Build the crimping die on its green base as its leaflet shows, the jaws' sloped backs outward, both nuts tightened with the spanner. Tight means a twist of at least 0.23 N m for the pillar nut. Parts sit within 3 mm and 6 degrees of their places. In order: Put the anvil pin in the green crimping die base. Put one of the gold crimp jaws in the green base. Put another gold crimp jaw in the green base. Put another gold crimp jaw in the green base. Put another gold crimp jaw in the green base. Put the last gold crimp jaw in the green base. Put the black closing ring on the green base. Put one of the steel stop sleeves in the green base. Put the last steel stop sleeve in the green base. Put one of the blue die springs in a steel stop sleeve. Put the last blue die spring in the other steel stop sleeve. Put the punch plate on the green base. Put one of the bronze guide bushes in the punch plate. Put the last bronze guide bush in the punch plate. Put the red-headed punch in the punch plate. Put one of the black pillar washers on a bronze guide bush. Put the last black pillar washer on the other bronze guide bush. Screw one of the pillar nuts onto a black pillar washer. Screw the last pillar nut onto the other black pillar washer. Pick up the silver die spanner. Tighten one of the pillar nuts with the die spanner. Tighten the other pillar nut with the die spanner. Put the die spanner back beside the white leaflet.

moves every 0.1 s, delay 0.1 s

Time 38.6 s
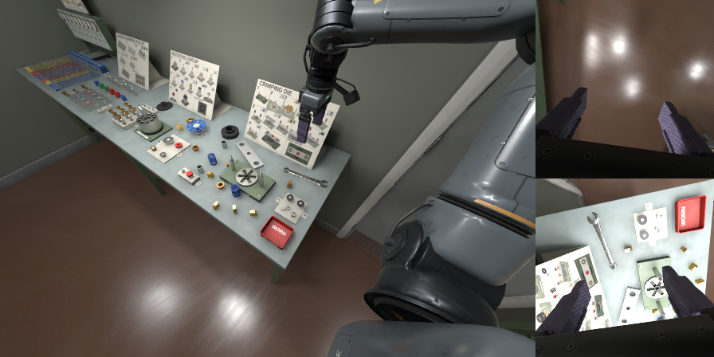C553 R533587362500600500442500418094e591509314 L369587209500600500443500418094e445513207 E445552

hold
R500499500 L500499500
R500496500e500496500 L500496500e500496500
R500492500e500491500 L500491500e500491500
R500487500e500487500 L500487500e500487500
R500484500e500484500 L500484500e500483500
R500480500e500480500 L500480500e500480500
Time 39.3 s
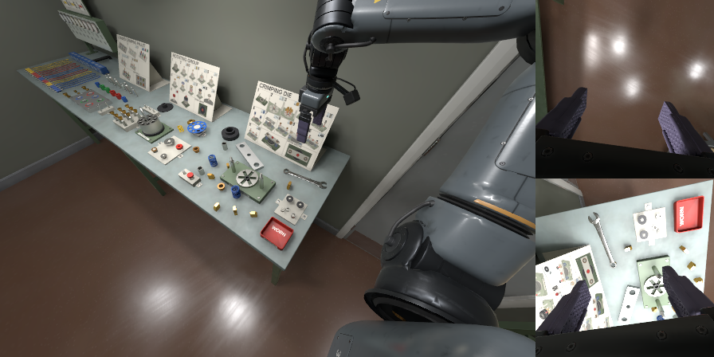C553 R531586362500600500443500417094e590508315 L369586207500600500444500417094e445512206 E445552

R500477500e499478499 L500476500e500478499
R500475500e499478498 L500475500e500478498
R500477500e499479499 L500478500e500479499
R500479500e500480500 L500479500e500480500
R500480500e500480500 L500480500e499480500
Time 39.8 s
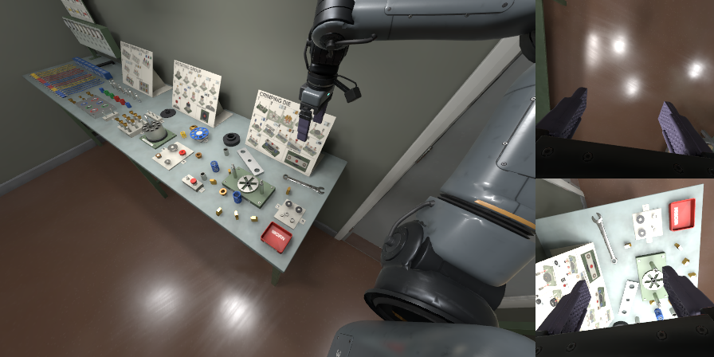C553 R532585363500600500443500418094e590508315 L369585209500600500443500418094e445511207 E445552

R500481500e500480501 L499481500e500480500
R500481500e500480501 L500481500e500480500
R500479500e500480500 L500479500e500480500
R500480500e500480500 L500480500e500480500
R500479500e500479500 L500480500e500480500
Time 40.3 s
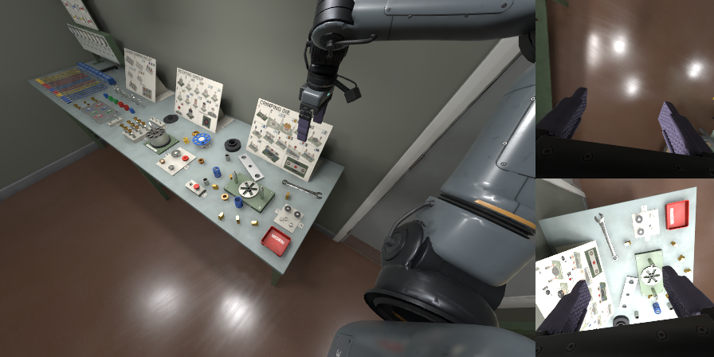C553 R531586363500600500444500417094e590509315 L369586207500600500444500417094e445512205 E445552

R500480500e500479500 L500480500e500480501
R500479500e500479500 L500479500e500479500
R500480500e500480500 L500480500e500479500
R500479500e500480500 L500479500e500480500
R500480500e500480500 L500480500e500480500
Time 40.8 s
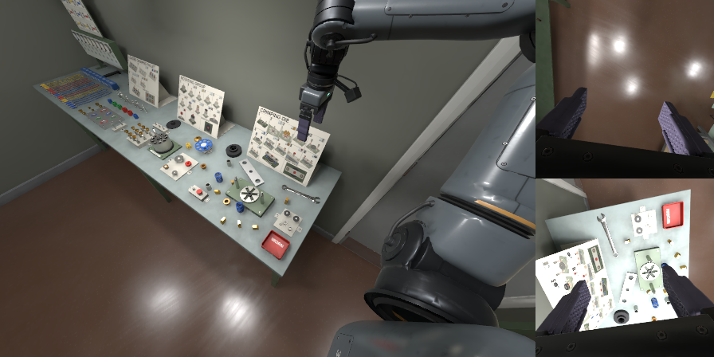C553 R533581359500600500443500418094e591504310 L369581205500600500443500418094e445508202 E445552

R500480500e500479500 L500479500e500480500
R500481500e500480501 L500481500e500480500
R500480500e500480500 L500481500e500480500
R500480500e500480500 L500480500e500480500
R500480500e500480500 L500479500e500480500
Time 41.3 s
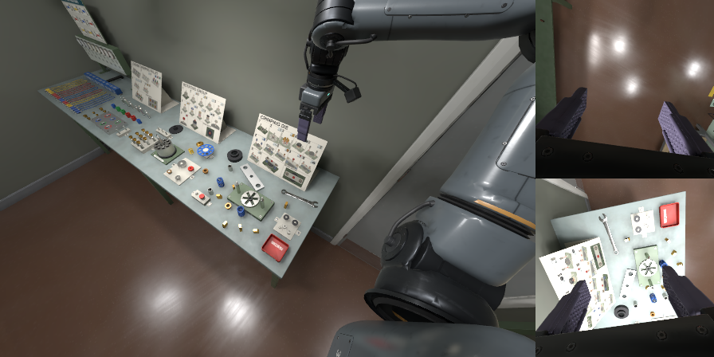C553 R533584362500600500443500418094e591507314 L370584208500600500443500418094e446510205 E445552

R500481500e500480500 L500480500e500480500
R500480500e500480500 L500480500e500480500
R500480500e500480500 L500481500e500480500
R500480500e500480500 L500480500e500480500
R500480500e500480500 L500480500e500480500
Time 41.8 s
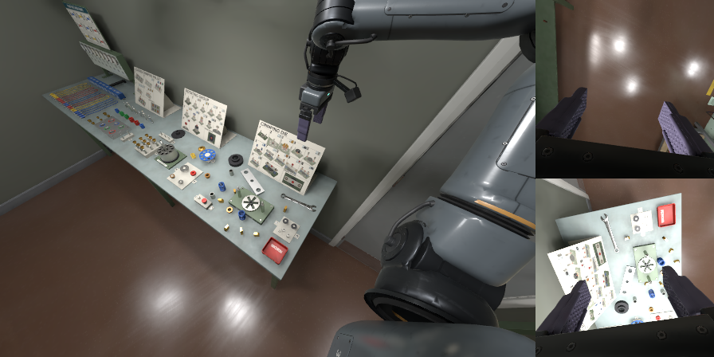C552 R533582360500600500442500418094e591505311 L368582208500600500442500418094e444509205 E445552

R500480500e500480500 L500480500e500480500
R500483500e500481501 L500483500e500481501
R500486500e501483503 L500486500e500483503
R500490500e501488503 L500491500e500488503
R500495500e501494501 L500495500e500494501
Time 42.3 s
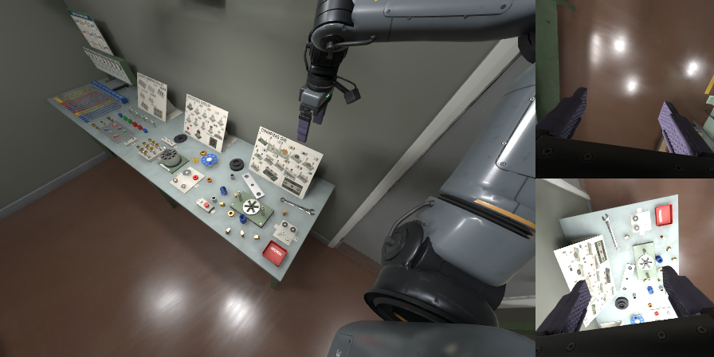C552 R531585364500600500443500418094e589507316 L368585209500600500443500418094e445510208 E445552

hold
hold
hold
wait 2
B501500497
B504501491
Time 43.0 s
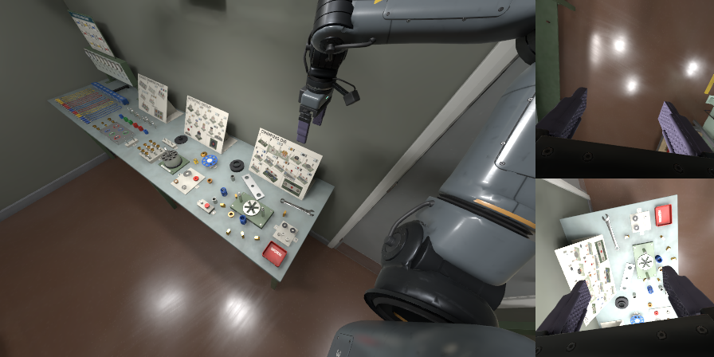C552 R531587364500600500443500418094e589509316 L367587211500600500443500418094e443513209 E445552

B506502484
B509504478
B512504471
B515505465
B517506459
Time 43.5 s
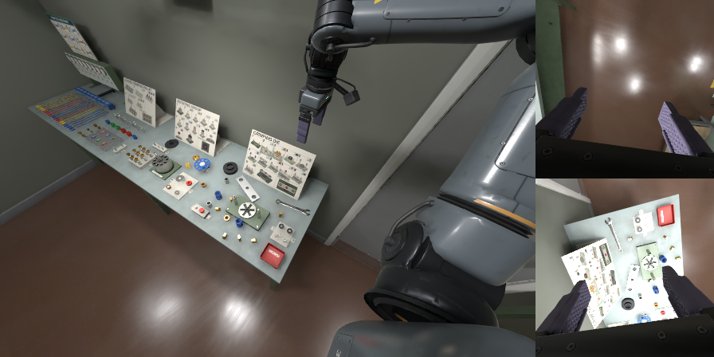C552 R534588362500600500441500419094e591510313 L367588212500600500441500419094e443513208 E445552

B519506453
B521506447
B524507442
B526508438
B527509434
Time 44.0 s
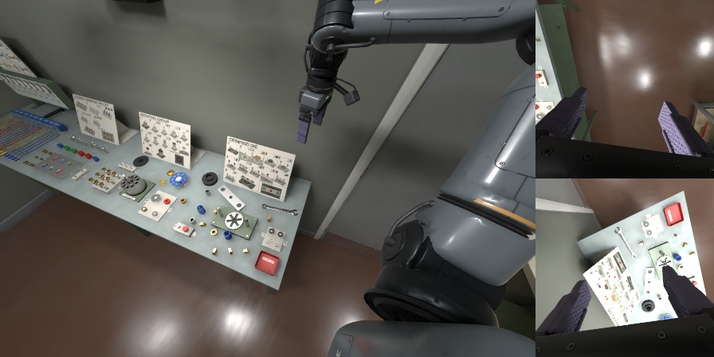C552 R531587364500600500441500419094e589509315 L364587214500600500441500419094e440513210 E445552

B528509429
B530509426
B532509423
B533509421
B533509419
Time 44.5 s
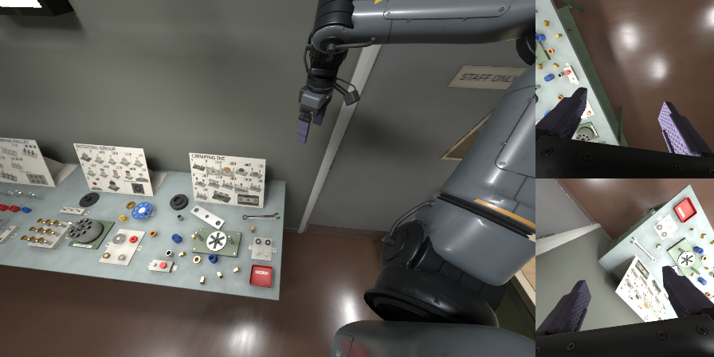C553 R533590366500600500440500420094e590512316 L365590217500600500440500420094e441515213 E445552

B533509418
B534510417
B534510417
B534510418
B534509419
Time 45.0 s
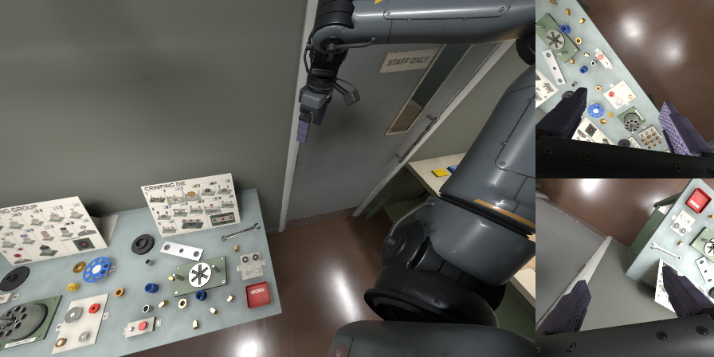C552 R534587359500600500440500420094e591509309 L364587212500600500440500420094e440512207 E445552

B533509419
B532509422
B531509425
B530509428
B528509431
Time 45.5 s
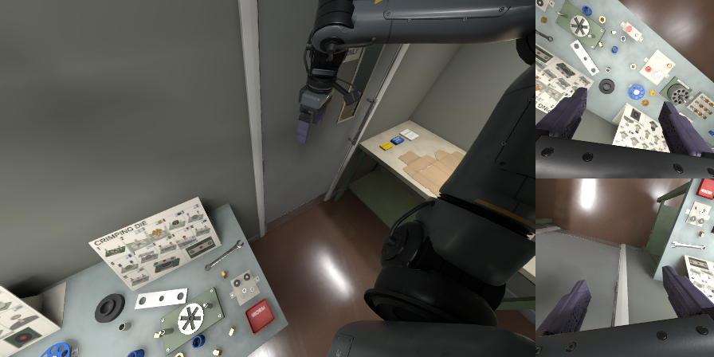C553 R535589363500600500441500419094e593511314 L369589213500600500441500419094e445515210 E445552

B526508435
B525507439
B523507445
B520507450
B518506455
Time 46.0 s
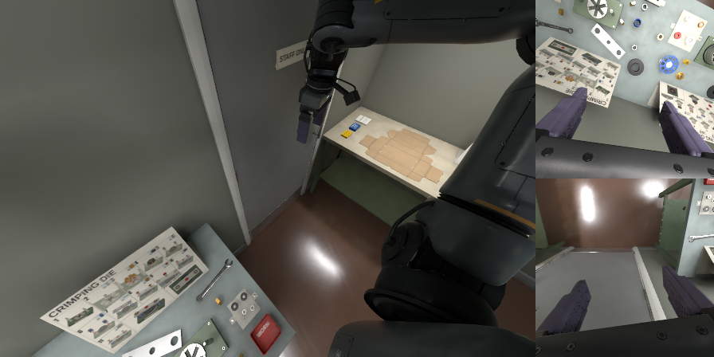C552 R534588364500600500441500419094e592510315 L369588213500600500442500419094e445513210 E445552

B516505461
B513504468
B510504474
B508503481
B505502487
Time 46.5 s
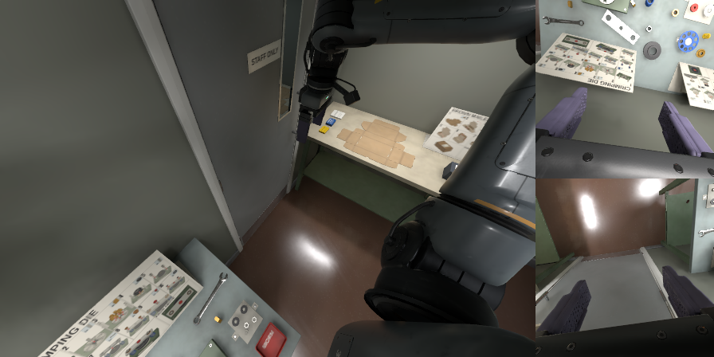C553 R531585362500600500442500418094e590507314 L367585209500600500442500418094e443511207 E445552

hold
hold
hold
hold
hold
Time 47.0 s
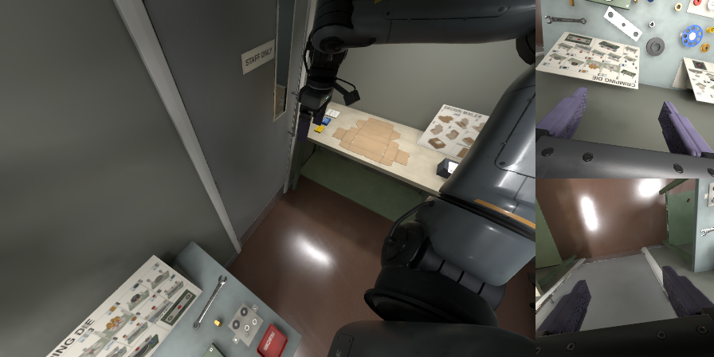C552 R537589361500600500442500418094e595511313 L373589207500600500443500418094e449514205 E445552

E508501
E528504
E555509
E585514
E612519
E635522
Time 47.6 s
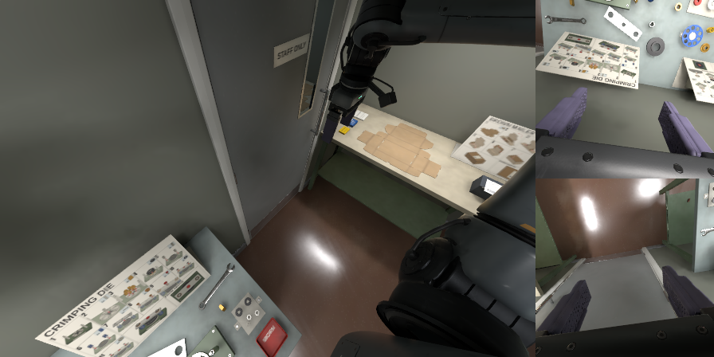C554 R553588356500600500431500428094e603510300 L368588230500600500431500428094e443513217 E456554

E652525
E662526
E664527
E659526
E646524
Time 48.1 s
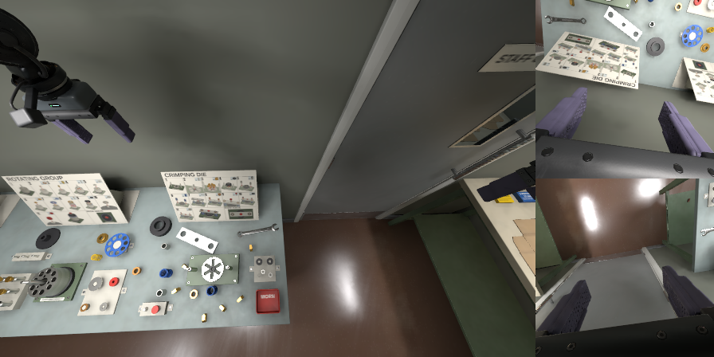C561 R623583287500600500400500497094e620505211 L402583326500600500400500497094e446509264 E503562

E627521
E602517
E573512
hold
hold
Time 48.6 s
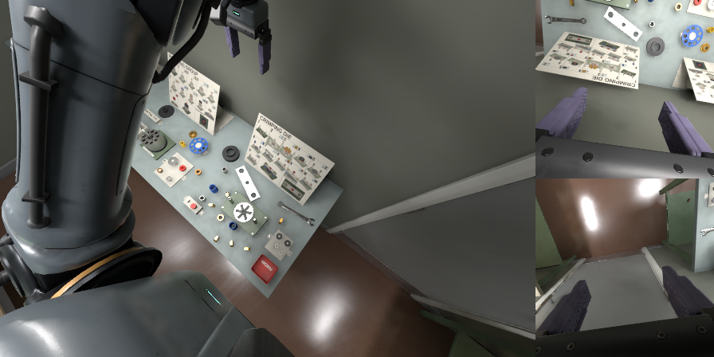C569 R630588191500600500422500563094e578510136 L488588365500600500422500563094e481513290 E541568

hold
hold
hold
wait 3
L499501502500499500500
L496504505501497500500
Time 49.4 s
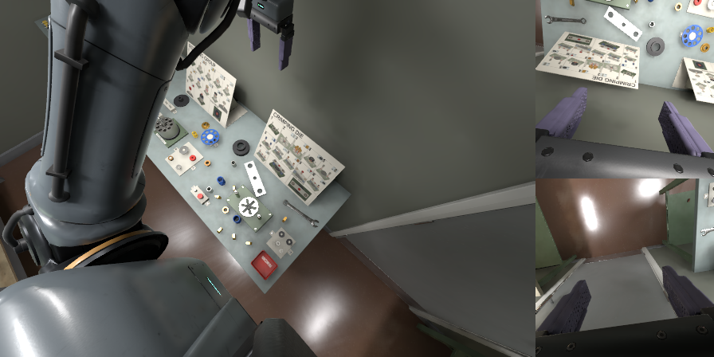C569 R620587180500600500430500572094e562509131 L499587369500600500430500572094e483513295 E545569

L492507510501494501500
L488510515501491501500e503511511
L483513520503488501500e506515513
L479515523504486501500e506517514
L475517527504484502500e505520518
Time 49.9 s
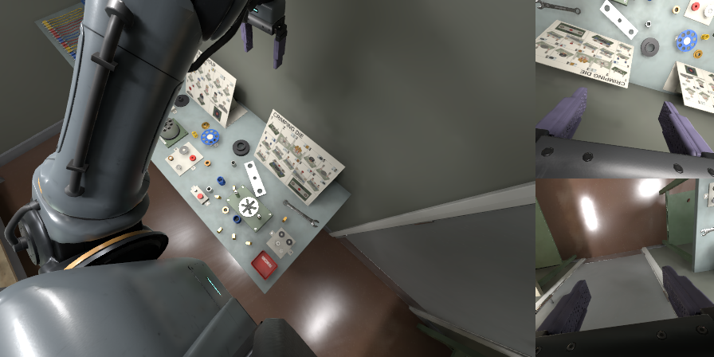C569 R620587180500600500430500572094e562509131 L494591376498600502421497561094e485517299 E545569

L470520530505482503500e505523520
L465521533507480504500e506527520
L460521534508479504500e505531521
L457519534510479505500e505535521
L454518534511479506500e504538520
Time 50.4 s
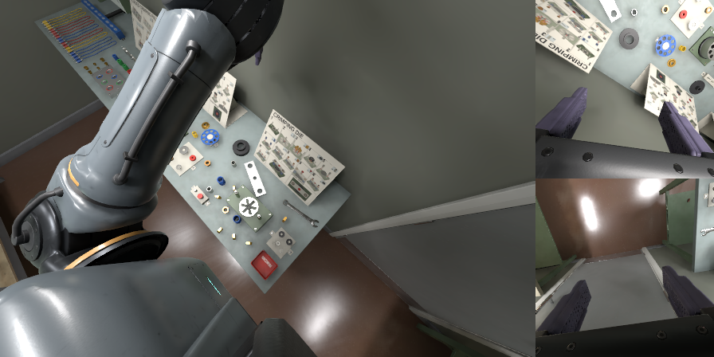C569 R620587180500600500430500572094e562509131 L477602393490599511405487529094e487531310 E545569

L453516533512480507500e503541519
L453514532513481508500e501545519
L455512531514483509500e500546516
L458509529514485510500e498549514
L463507527514488510500e496549512
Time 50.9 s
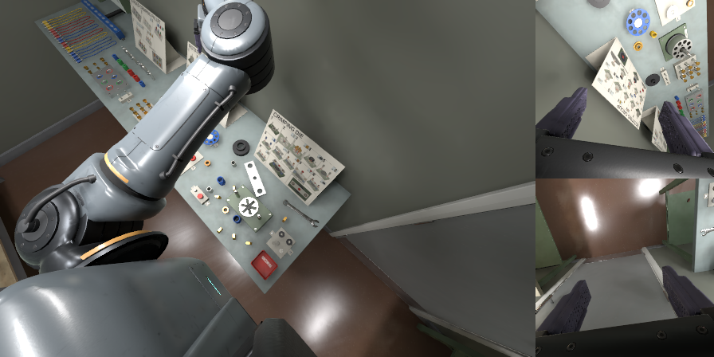C569 R620587180500600500430500572094e562509131 L451611411470592527405473488094e488553321 E545569

L469507524514491510500e494551509
L476508522513493510500e491551507
L483510520512495510500e489550504
L488513517511497509500e487549502
L494517514509499509500e486547498
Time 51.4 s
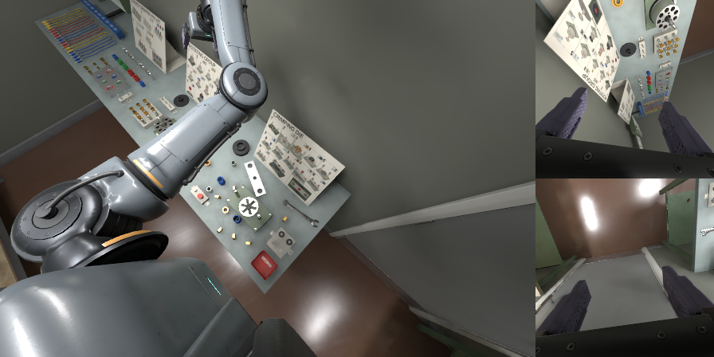C569 R620587180500600500430500572094e562509131 L436615425449576541415462464094e483580327 E545569

L498521511507501509500e484545497
L501525507505502508500e483543495
L503529504504503507500e483540493
L504532501502503506500e482536492
L504533498501502505500e482532492
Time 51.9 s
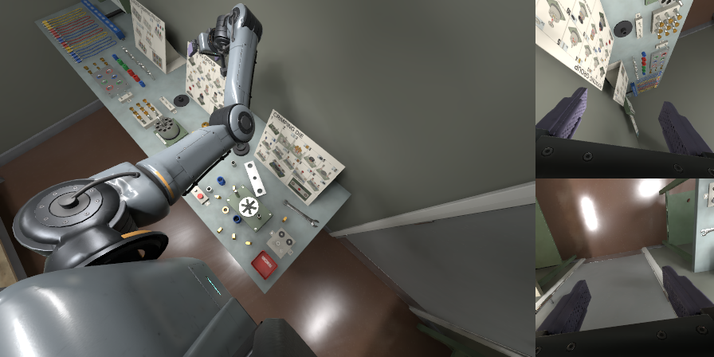C569 R620587180500600500430500572094e562509131 L435627430439561550421454460094e474604325 E545569

L503533496500502505500e483529491
L502532494499503505500e485525491
L501530493499502504500e486521491
L500526493499501503500e487517493
L500521494499501503500e490514494
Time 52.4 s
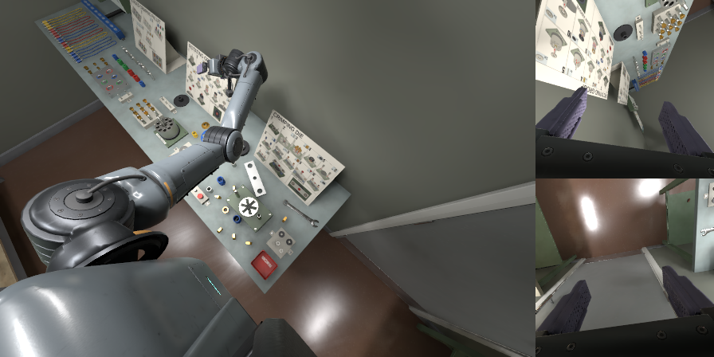C569 R620587180500600500430500572094e562509131 L437645427436555553424447463094e465619321 E545569

L500516495499501502500e492511495
L499510496499501501500e495507496
L499505498e497503498
hold
hold
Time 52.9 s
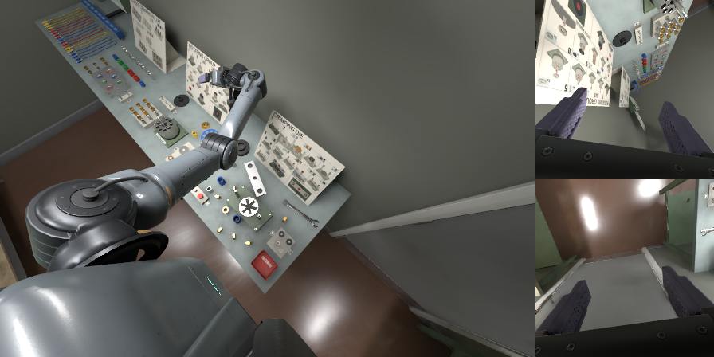C569 R620587180500600500430500572094e562509131 L436653425435554553425444465094e461623319 E545569

hold
L500499501
L498497504501501501500
L493494508502503502500e490504502
L489491513503505503500e481506503
L487488517503507504500e474507503
